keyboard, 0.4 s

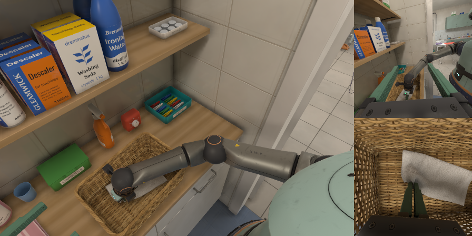R -196 807 352, -16 97 19, 73 -2 69, 4. L -218 411 130, 54 7 84, 84 4 -55, 80. Camera 1725, 0 73 68, 100 1 0

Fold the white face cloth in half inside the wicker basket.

R> d2 r2 s2 x4
